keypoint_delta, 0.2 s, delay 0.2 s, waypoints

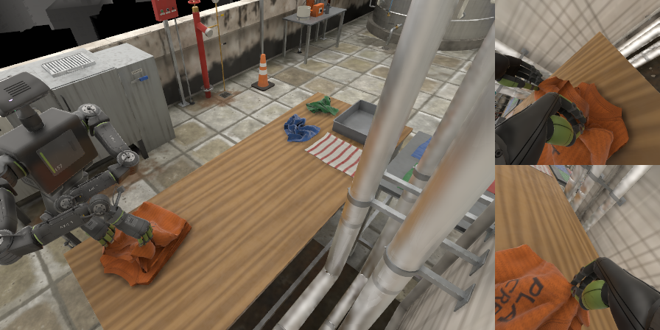R -440 924 588, -5 100 0, 99 5 -13, 0, tips 18 48 121, 23 60 126, 4 53 124, -13 51 122, -28 52 109. L -625 984 607, 7 99 12, -86 0 51, 0, tips 17 -45 122, 25 -56 126, 4 -57 125, -12 -50 122, -28 -52 109. Base. Camera 1113, -3 68 73, 100 4 0

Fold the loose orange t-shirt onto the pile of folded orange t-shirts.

R508496515498500500498500500t501520489i497480492m501495498r500501500l500501500 L513466534501499502501499502t502476488i495518492m501509496r500500500 B500499500
